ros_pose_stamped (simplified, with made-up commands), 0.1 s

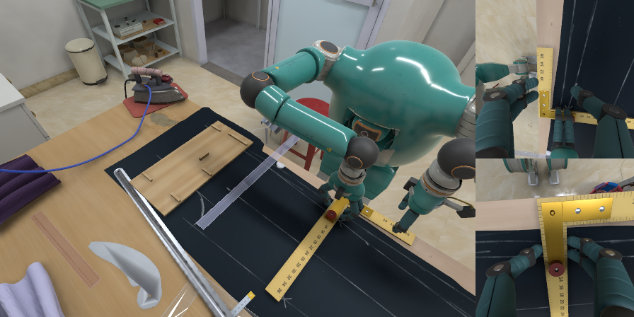R 416 56 19, -5 4 -100, 2 100 4, 37, tips 0 -27 145, 12 27 147, -12 27 146. L 395 196 101, -8 0 -100, 100 1 -8, 50, tips 0 34 146, 12 -33 147, -12 -33 146. Base. Camera 895 105 672, -49 -44 -75, -67 75 0
right_pose: {position: {x: 0.4157, y: 0.0559, z: 0.0187}, orientation: {x: -0.009, y: -0.999, z: -0.019, w: 0.026}}
right_gripper: {position: 0.0375}
right_thumb: {thumb_x: 0.0000, thumb_y: -0.0274, thumb_z: 0.1449}
right_index: {index_x: 0.0115, index_y: 0.0271, index_z: 0.1465}
right_middle: {middle_x: -0.0115, middle_y: 0.0273, middle_z: 0.1463}
left_pose: {position: {x: 0.3953, y: 0.1959, z: 0.1013}, orientation: {x: -0.703, y: -0.710, z: 0.029, w: 0.027}}
left_gripper: {position: 0.0500}
left_thumb: {thumb_x: 0.0000, thumb_y: 0.0340, thumb_z: 0.1457}
left_index: {index_x: 0.0115, index_y: -0.0330, index_z: 0.1467}
left_middle: {middle_x: -0.0115, middle_y: -0.0331, middle_z: 0.1465}
base: {forward: 0.0000, left: 0.0000, turn_left: 0.000}

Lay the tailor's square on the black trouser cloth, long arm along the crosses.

right_pose: {position: {x: 0.4156, y: 0.0557, z: 0.0188}, orientation: {x: -0.009, y: -0.999, z: -0.019, w: 0.026}}
right_gripper: {position: 0.0459}
right_thumb: {thumb_x: 0.0000, thumb_y: -0.0326, thumb_z: 0.1449}
right_index: {index_x: 0.0115, index_y: 0.0327, index_z: 0.1466}
right_middle: {middle_x: -0.0115, middle_y: 0.0329, middle_z: 0.1463}
left_pose: {position: {x: 0.3954, y: 0.1957, z: 0.1012}, orientation: {x: -0.703, y: -0.710, z: 0.028, w: 0.027}}
left_gripper: {position: 0.0505}
left_thumb: {thumb_x: 0.0000, thumb_y: 0.0343, thumb_z: 0.1458}
left_index: {index_x: 0.0115, index_y: -0.0334, index_z: 0.1468}
left_middle: {middle_x: -0.0115, middle_y: -0.0333, middle_z: 0.1470}
base: {forward: 0.0000, left: -0.0001, turn_left: 0.000}
